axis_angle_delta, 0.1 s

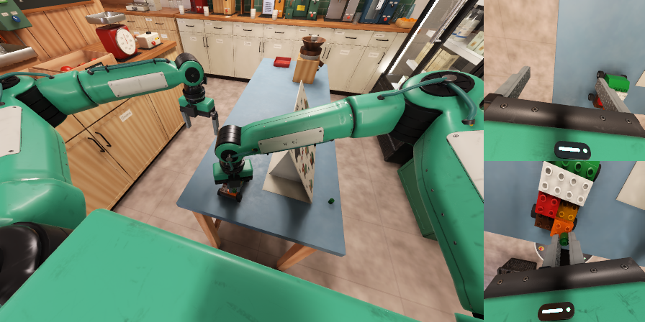R 392 134 90, 0 0 -100, 44 -90 0, 14. L 561 319 176, -1 1 -100, -5 -100 -1, 110. Base. Head 17 50. Camera 129 25 572, 61 19 -77, 30 -95 0

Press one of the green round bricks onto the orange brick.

right position: -0.1 0.0 0.0; gripper: 2.8
left position: 0.0 0.0 0.0
base: 0.0 0.0 0.0
